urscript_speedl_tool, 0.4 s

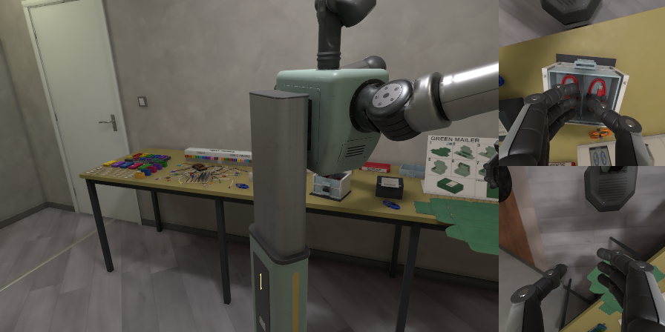R 668 330 724, -1 100 0, -39 0 92, 48, tips 0 -34 145, 23 31 147, 0 32 147, -23 32 147. L 386 518 1428, 3 100 -2, -79 4 61, 15, tips 0 17 144, 23 -15 146, 0 -16 146, -23 -15 146. Base. Camera 659, -1 32 95, 100 4 0

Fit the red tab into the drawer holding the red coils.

speedl(in_tool([0.000, -0.001, 0.000, 0.00, 0.00, 0.00]), a=5) # right
rq_move(159) # right
set_thumb([0.000, 0.000, 0.000]) # right
set_index([0.000, 0.000, 0.000]) # right
set_middle([0.000, 0.000, 0.000]) # right
set_ring([0.000, 0.000, 0.000]) # right
speedl(in_tool([0.013, -0.003, -0.016, -0.08, 0.01, 0.00]), a=5) # left
rq_move(223) # left
set_thumb([0.000, 0.000, 0.000]) # left
set_index([0.000, 0.000, 0.000]) # left
set_middle([0.000, 0.000, 0.000]) # left
set_ring([0.000, 0.000, 0.000]) # left
set_base([0.000, 0.000, 0.000])
